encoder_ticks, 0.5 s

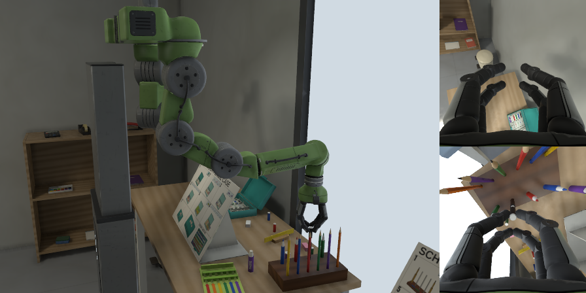R joints 7 -10 58 48 139 120 -21, 504 -246 914, -1 0 -100, -90 44 1, 7, tips 18 -11 147, 18 12 147, -18 6 145, -18 -6 145. L joints 55 -5 79 79 131 132 -118, 380 621 1322, 42 61 -67, 90 -35 25, 25, tips 18 21 147, 18 -20 147, -18 -20 147, -18 20 147. Torso joints 833. Base. Camera -227 -1258 1489, 36 90 -24, 93 -37 0
2122,1936,2708,2597,3629,3411,1806,7,18,-11,147,18,12,147,-18,6,145,-18,-6,145,2670,1991,2942,2944,3541,3547,701,25,18,21,147,18,-20,147,-18,-20,147,-18,20,147,833,0,0,2048

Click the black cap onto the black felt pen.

2123,1943,2681,2598,3648,3379,1823,0,18,-6,145,18,4,144,-18,3,144,-18,-3,144,2670,1991,2942,2944,3542,3547,701,25,18,21,147,18,-21,147,-18,-21,147,-18,21,147,833,0,0,2048
